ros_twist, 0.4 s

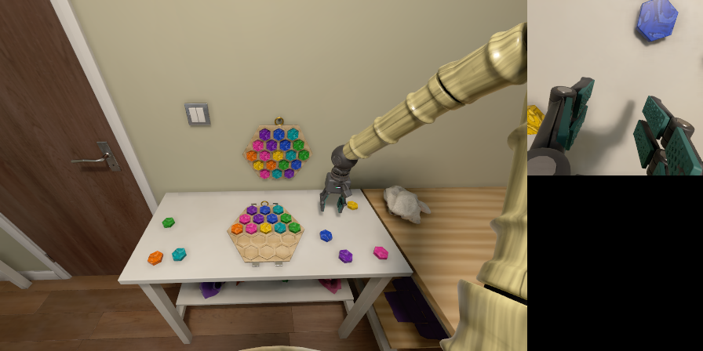R 650 -425 72, 0 0 -100, 36 93 0, 57. Base. Head -13 36. Camera 135 -20 660, 79 -18 -59, -22 -97 0

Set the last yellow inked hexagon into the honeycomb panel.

twist: {linear: {x: 0.042, y: -0.201, z: -0.008}, angular: {x: 0.01, y: 0.00, z: -0.15}}
gripper: {position: 0.057}
cmd_vel: {linear: {x: 0.000, y: 0.000}, angular: {z: 0.000}}
head: {pan: 0.00, tilt: 0.00}
